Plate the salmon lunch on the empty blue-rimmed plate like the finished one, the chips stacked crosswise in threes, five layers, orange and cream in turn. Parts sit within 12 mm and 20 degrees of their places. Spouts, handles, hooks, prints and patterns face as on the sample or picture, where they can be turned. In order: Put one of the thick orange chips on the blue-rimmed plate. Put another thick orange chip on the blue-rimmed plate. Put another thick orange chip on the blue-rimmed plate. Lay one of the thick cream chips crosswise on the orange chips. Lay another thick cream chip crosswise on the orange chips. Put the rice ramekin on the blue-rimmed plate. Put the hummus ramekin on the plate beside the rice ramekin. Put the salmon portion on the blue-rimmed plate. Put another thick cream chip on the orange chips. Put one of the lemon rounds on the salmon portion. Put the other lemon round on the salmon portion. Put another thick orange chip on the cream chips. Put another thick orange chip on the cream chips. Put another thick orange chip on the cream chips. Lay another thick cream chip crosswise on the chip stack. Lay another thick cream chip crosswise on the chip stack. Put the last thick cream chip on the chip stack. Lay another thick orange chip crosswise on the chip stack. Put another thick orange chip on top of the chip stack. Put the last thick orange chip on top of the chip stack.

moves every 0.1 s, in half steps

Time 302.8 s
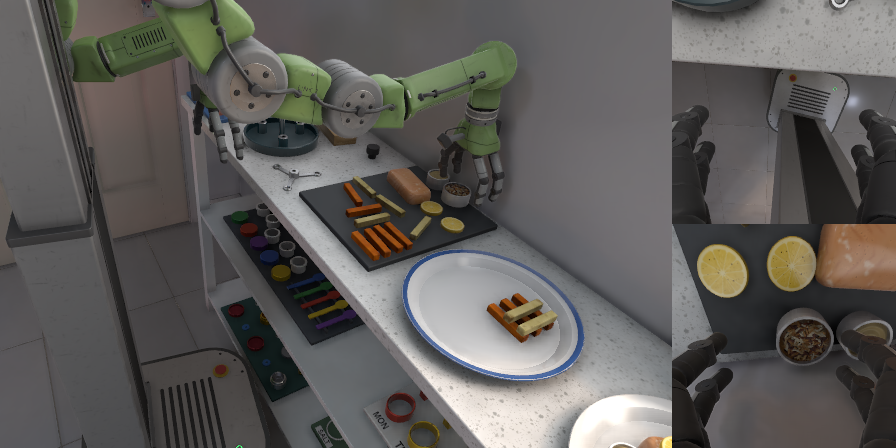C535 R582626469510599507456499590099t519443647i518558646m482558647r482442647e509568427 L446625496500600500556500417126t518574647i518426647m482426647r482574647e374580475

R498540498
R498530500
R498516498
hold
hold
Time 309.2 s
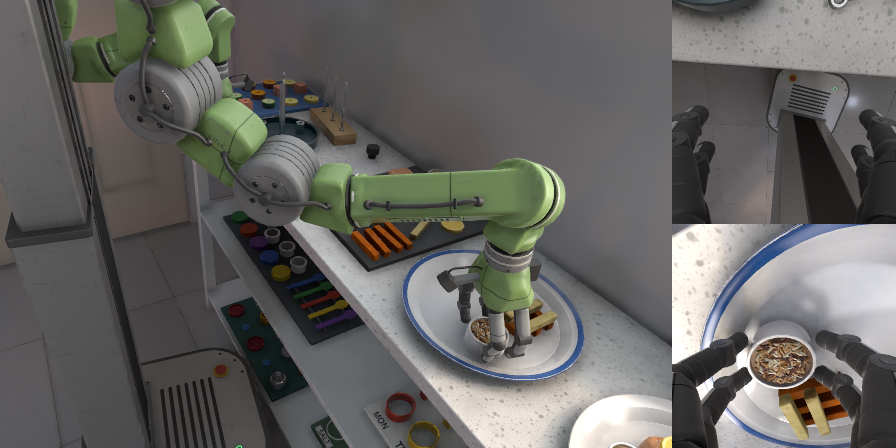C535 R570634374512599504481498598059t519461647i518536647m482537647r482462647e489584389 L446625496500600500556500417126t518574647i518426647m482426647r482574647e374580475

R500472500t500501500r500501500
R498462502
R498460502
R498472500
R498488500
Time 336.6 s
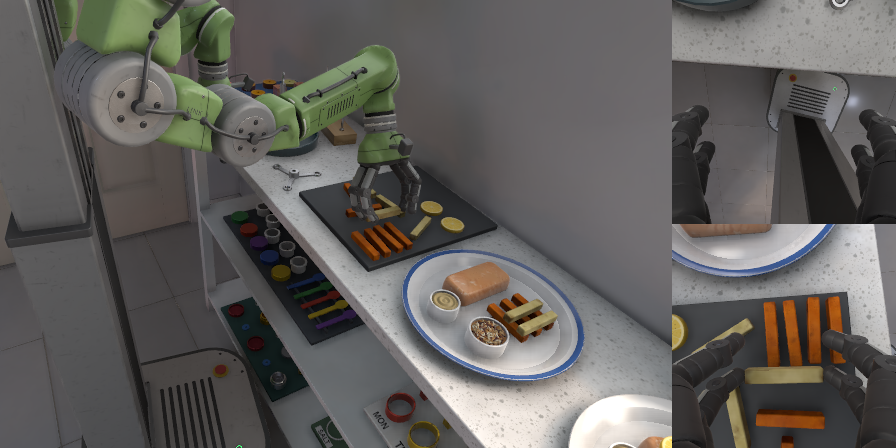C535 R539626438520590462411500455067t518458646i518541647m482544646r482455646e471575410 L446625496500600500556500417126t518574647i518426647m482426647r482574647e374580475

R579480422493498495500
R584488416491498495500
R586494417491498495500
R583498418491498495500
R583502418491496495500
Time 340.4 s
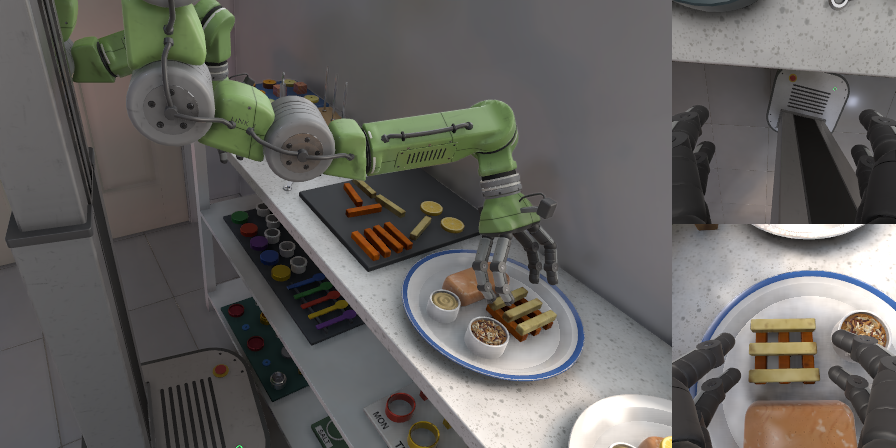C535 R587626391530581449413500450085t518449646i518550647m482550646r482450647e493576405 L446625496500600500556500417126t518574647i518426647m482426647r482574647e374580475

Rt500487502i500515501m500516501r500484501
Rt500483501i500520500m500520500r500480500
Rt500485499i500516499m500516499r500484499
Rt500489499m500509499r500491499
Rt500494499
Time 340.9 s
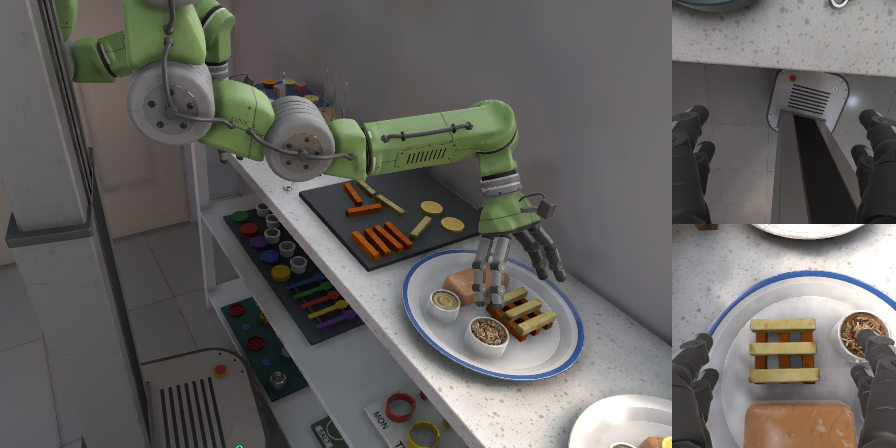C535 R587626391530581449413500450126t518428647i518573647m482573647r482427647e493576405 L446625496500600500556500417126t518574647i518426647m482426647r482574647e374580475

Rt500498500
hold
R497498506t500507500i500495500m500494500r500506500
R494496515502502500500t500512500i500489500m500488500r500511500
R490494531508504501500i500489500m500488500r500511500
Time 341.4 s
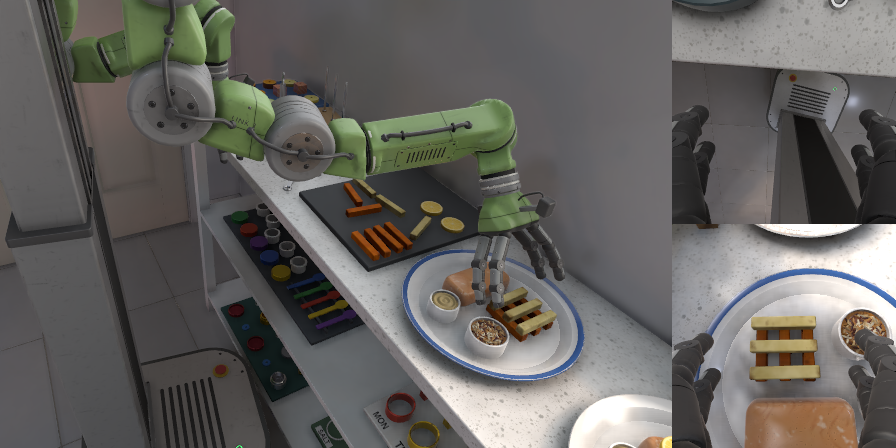C535 R586626393529581449413500451119t518432647i518568647m482568647r482432647e493576406 L446625496500600500556500417126t518574647i518426647m482426647r482574647e374580475

R484494546512508500500t500509499i500490499m500489499r500511499
R479494564518510500500t500506500i500490500m500489500r500511500
R476494577522514503500t500506500i500489500m500488500r500511500
R475494583524516505500t500505500i500488500m500488500r500512500
R472494587524516505500t500507500i500489499m500488496r500512498
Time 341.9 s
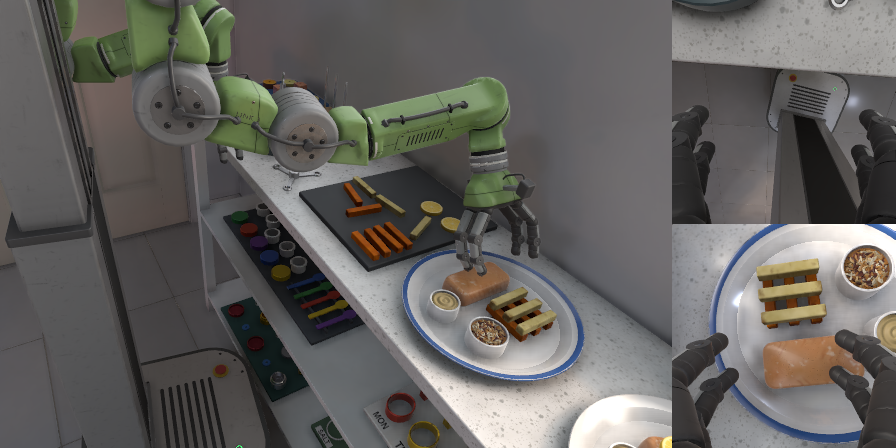C535 R581625410524588460409506460090t518444647i518551647m482549647r482449647e494574410 L446625496500600500556500417126t518574647i518426647m482426647r482574647e374580476

R472496587524516505500t500507500i500489494m500488491r500512493
R473498585524516505500t500508500i500488488m500487485r500513487
R473500585523516507500t500509497i500488485m500494492r500510486
R473500585523516507500t500509493i500496493m500496493r500503493
R473502585523516507500t500509490i500497495r500502496
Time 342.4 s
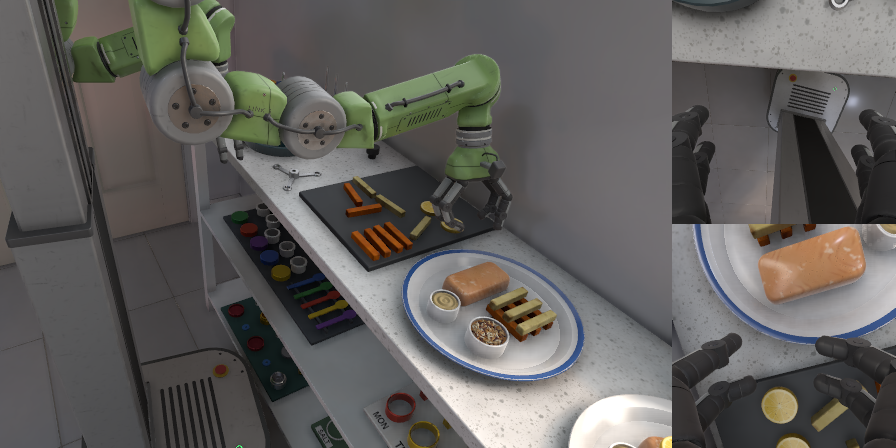C535 R574625433514596475404508475059t518458644i518533633m482533633r482467632e496572415 L446625496500600500556500417126t518574647i518426647m482426647r482574647e374580476

R473506585523516509500t500508490
R472508587523518509500
R475512585521518509500t500503495
R473518579521516509500t500503496
R477526570519516509500t500502501i500497499m500497499r500503499
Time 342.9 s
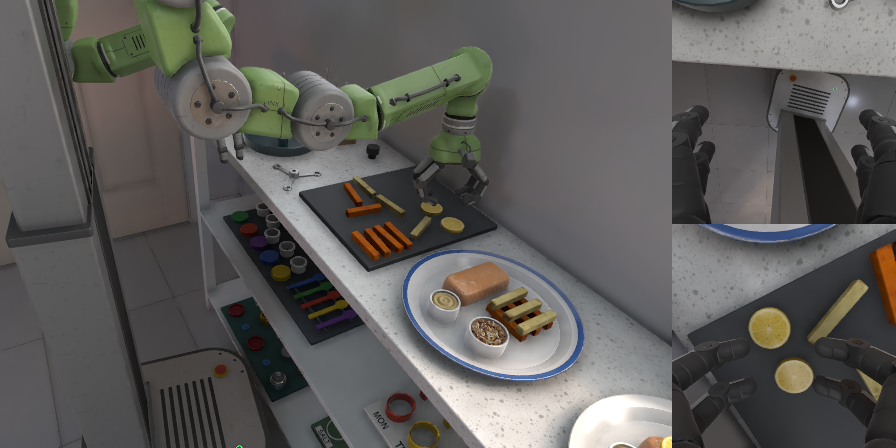C535 R568628455504600492400504491049t518467632i518531631m482532631r482469631e499572421 L446625496500600500556500417126t518574647i518426647m482426647r482574647e374580476

R483530550515512508500i500495498m500495498r500505498
R490530529511508506500t500501499i500501500m500501500r500499500
R494522511m500502501
Ri500503501r500497501
Rm500501500
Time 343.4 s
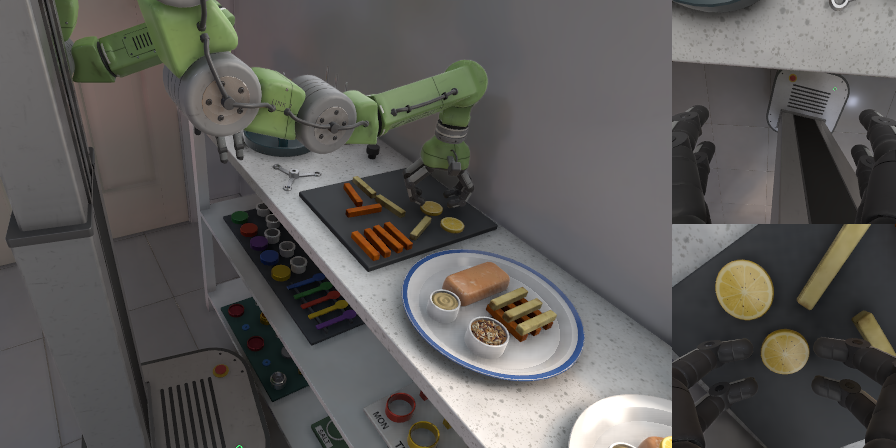C535 R565634463500600499400500498046t518469631i518531630m482531631r482469630e500574423 L446625496500600500556500417126t518574647i518426647m482426647r482574647e374580475

hold
hold
R498500500
R498502500
R498512498500502500500
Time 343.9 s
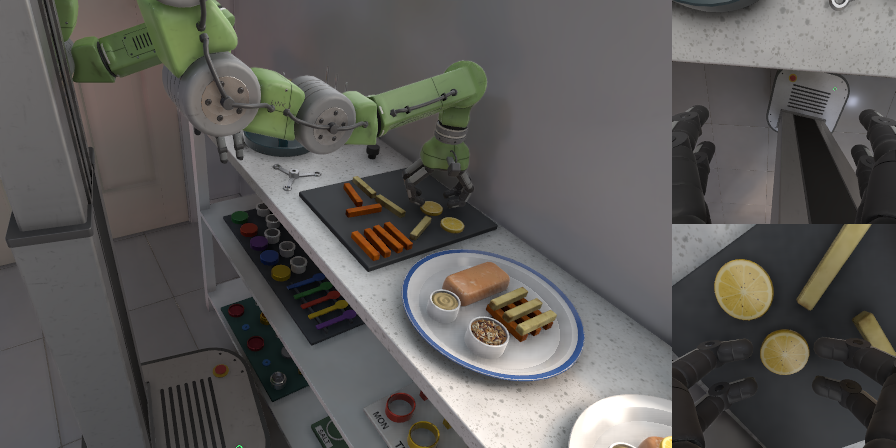C535 R565635463500600500400500498046t518469631i518531631m482532631r482469630e499574423 L446625496500600500556500417126t518574647i518426647m482426647r482574647e374580475

R498520498
R496524497
R498518500
R498510498
R498502498502500498500
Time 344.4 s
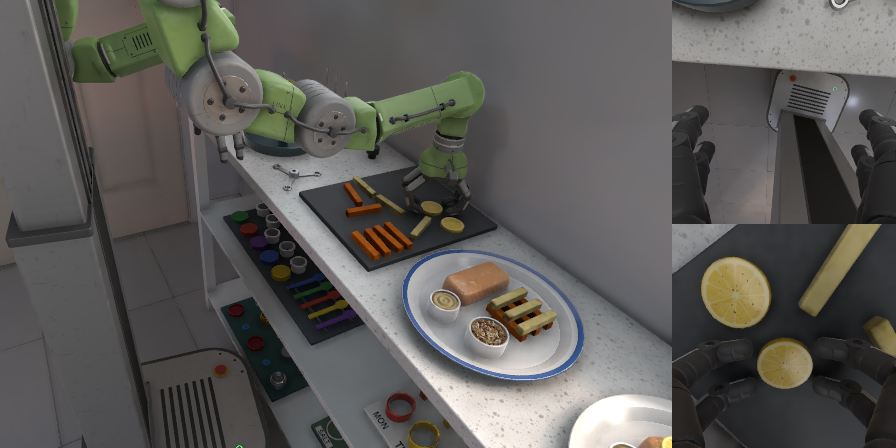C535 R565640463500600499400500498046t518469631i518531631m482532631r482469630e499576423 L446625496500600500556500417126t518574647i518426647m482426647r482574647e374580475

hold
hold
hold
hold
R498500500500500502500t500504499i500494500m500494500r500505500
R498502500t500510499i500489500m500489500r500511500
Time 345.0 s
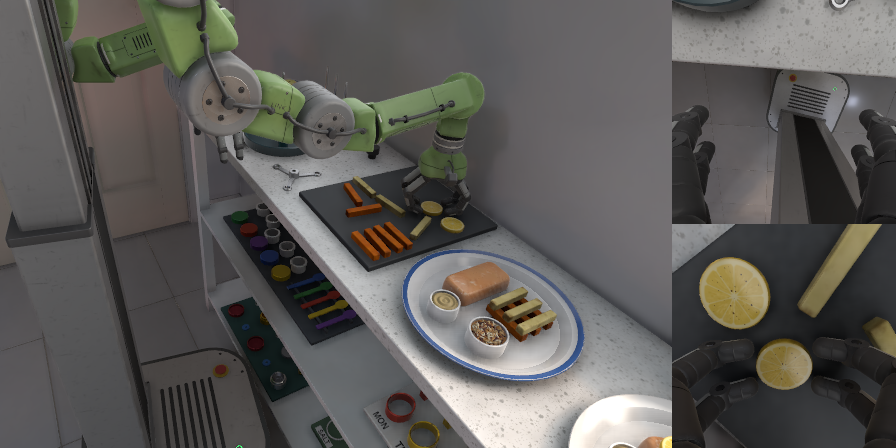C535 R565640463500600500400500498042t518471631i518529631m482529631r482471630e499576423 L446625496500600500556500417126t518574647i518426647m482426647r482574647e374580475

R498502500t500511500i500488500m500488500r500512500
R498502500t500511500i500490500m500490500r500510500
Rt500498499i500499499m500499499r500501499
Ri500499498m500499498
hold
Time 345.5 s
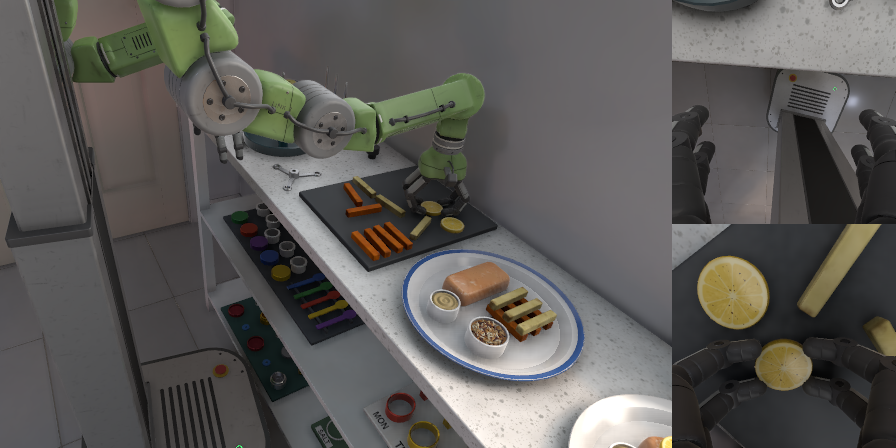C535 R565640463500600500400500499031t518475630i518523630m482523630r482477630e499576423 L446625496500600500556500417126t518574647i518426647m482426647r482574647e374580475

R500498498i500500499
R500488498i500499499
R501474492
R504464472
R511462449
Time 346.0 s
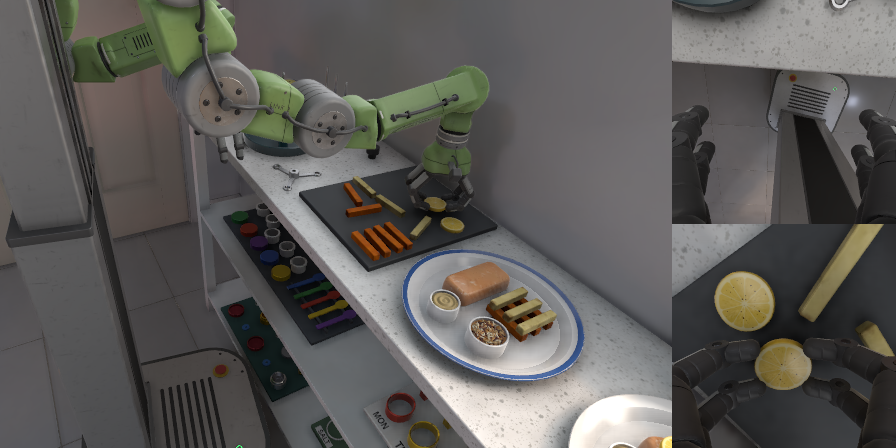C535 R566635460500600500400500498032t518475630i518523630m482523630r482477630e499575422 L446625496500600500556500417126t518574647i518426647m482426647r482574647e374580475

R518468424
R524474406
R528482397
R528486393
R528490393498498500500
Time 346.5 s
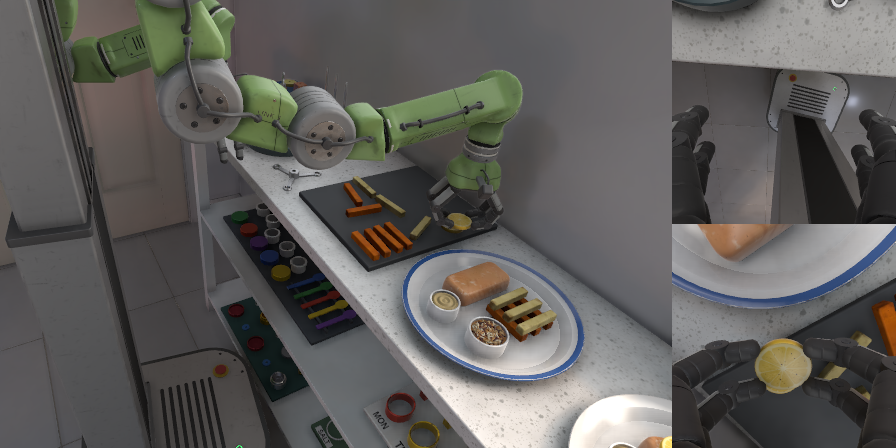C535 R573630435500600501400500498032t518475630i518523630m482523630r482477630e500574412 L446625496500600500556500417126t518574647i518426647m482426647r482574647e374580475

R526494395e509490461
R526498398e511488463
R523500404
R519506418
R517510436
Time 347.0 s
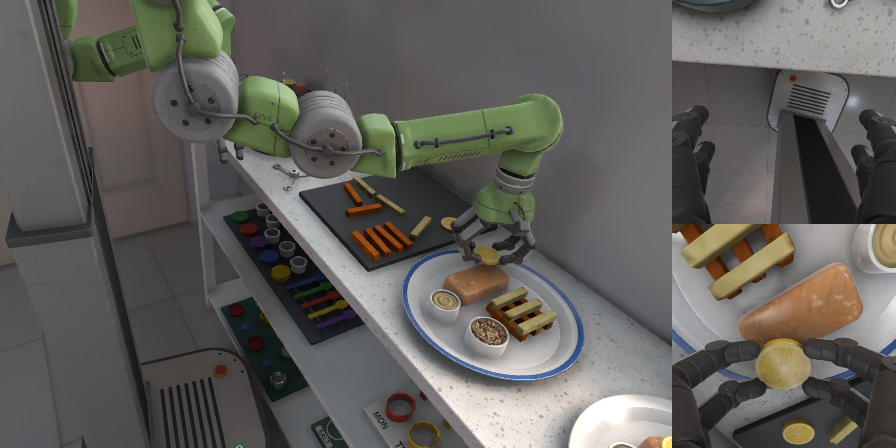C535 R579631411499600500400499498032t518475630i518523630m482523630r482477630e503573403 L446625496500600500556500417126t518574647i518426647m482426647r482574647e374579475

R509516461
R504516484
R499512496
hold
hold
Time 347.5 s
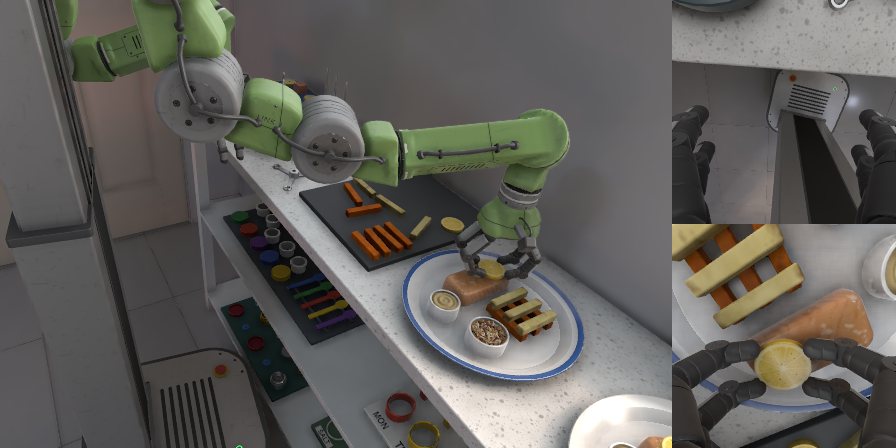C535 R580634408499600500400499498032t518475630i518523630m482523630r482477630e504573401 L446625496500600500556500417126t518574647i518426647m482426647r482574647e374579475

hold
hold
hold
R496498501
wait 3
R498504498i500501500m500500499r500500499e502514500 Le502514500
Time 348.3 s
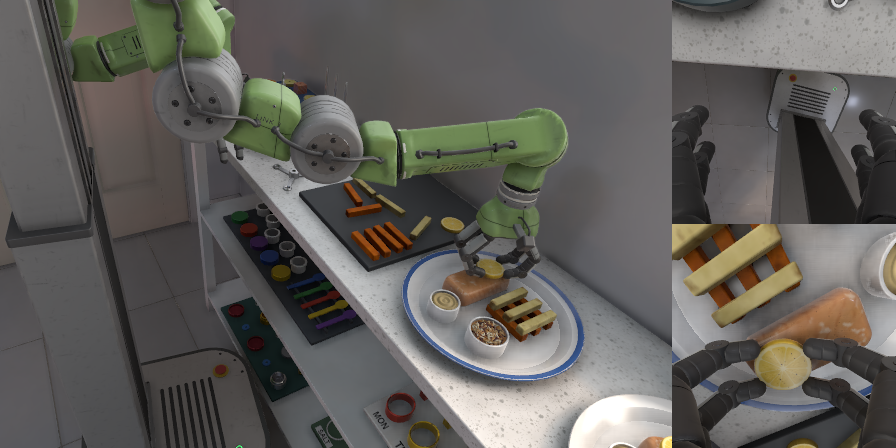C535 R580633408500600500400500498032t518475630i518523630m482523630r482477630e503573401 L446625496500600500556500417126t518574647i518426647m482426647r482574647e374579475

R500508498500502500500t500497500i500504500m500504500r500497500e500514498
R500508500t500495501i500507501m500507501r500493501
Rt500494501i500508501m500508501r500492501
R496500499
hold
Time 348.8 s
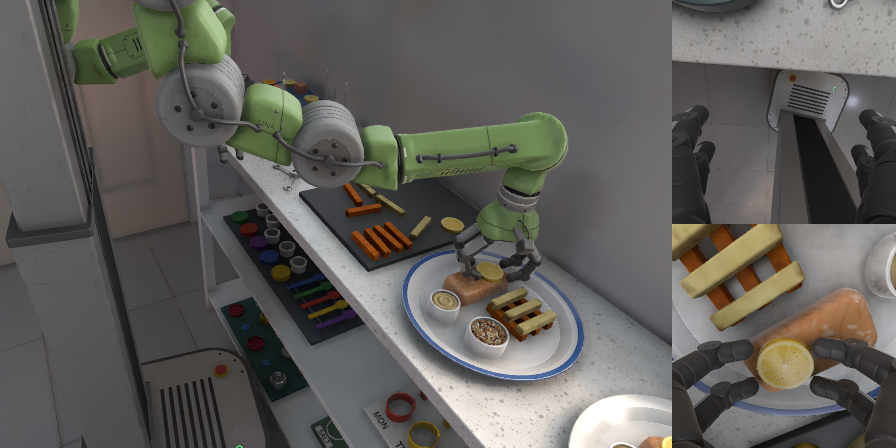C535 R580635408499600500400499498046t518469631i518530631m482530630r482469631e504575401 L446625496500600500556500417126t518574647i518426647m482426647r482574647e374581476

Rr500499500
R498496502
R497486504500502498500
R497474508500508498500
R495472524500520500500
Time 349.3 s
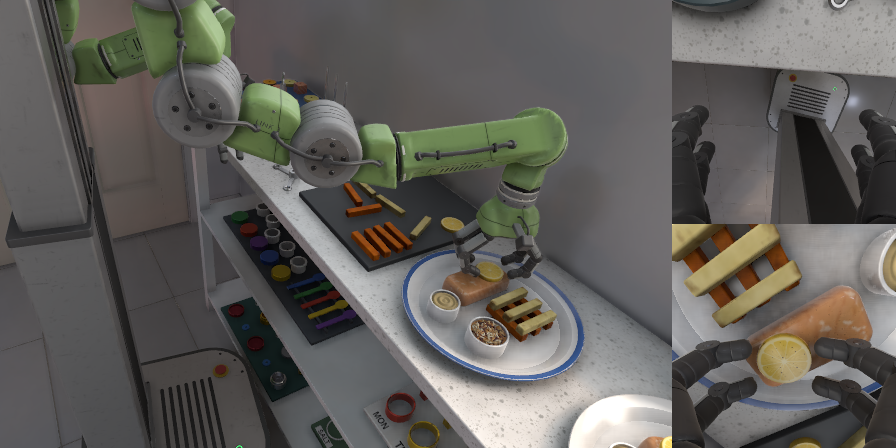C535 R580633408500600500400500501047t518468631i518531631m482531630r482468631e503575401 L446625496500600500556500417126t518574647i518426647m482426647r482574647e374581476

R491478539500530500500
R489486549500536500500
R489494551500538500500
R491498551500538500500
R489502551502538500500
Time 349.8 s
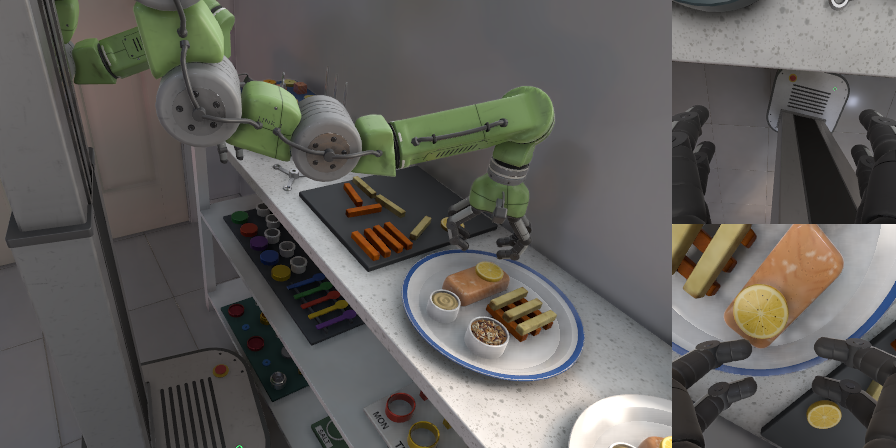C535 R578630419500600500404500528047t518468631i518531631m482531630r482468631e503575406 L446625496500600500556500417126t518574647i518426647m482426647r482574647e374581476

R489502551502538500500
R489506551500538500500
R489506549500538500500
R489506549500538500500
R489506551502538500500
